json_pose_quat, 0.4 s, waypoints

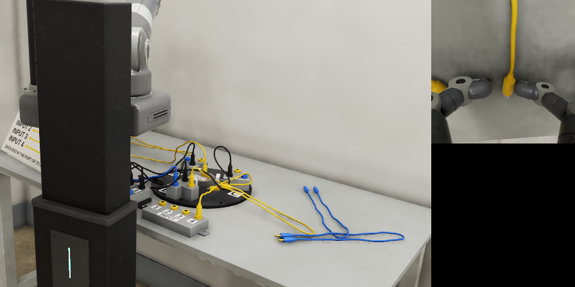R 587 427 8, 13 29 -95, -88 48 2, 26, tips 0 -26 158, 30 125 157, 0 24 160, -30 122 160. Base. Camera -1023 -729 636, 88 38 -30, 41 -91 6
{"arm": {"position": [0.587, 0.427, 0.008], "rotation": [0.133, -0.504, 0.849, 0.091], "gripper": 0.026, "thumb": [0.000, -0.026, 0.158], "index": [0.030, 0.125, 0.157], "middle": [0.000, 0.024, 0.160], "ring": [-0.030, 0.122, 0.160]}, "base": [0.000, 0.000, 0.000]}

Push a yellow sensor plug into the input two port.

{"arm": {"position": [0.575, 0.424, 0.005], "rotation": [0.134, -0.494, 0.854, 0.089], "index": [0.030, 0.124, 0.157], "ring": [-0.030, 0.125, 0.156]}}
